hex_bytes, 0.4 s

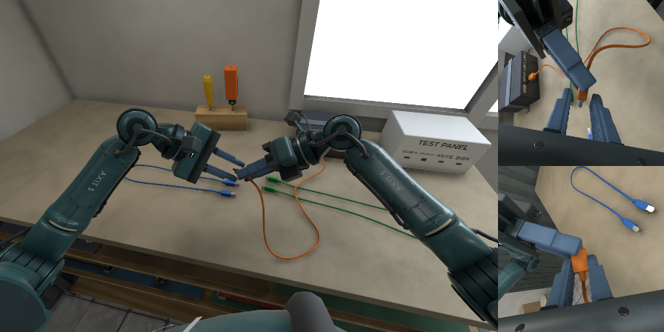R -7 342 352, -85 53 3, 47 71 52, 19. L -31 340 365, 78 61 12, -47 70 -53, 25. Base. Head 13 42. Camera 485, 0 67 74, 100 0 0

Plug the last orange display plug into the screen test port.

7F08357C67CF81A81FFFF7FF7FE6CE7D97CE7F4C5F800800800800800
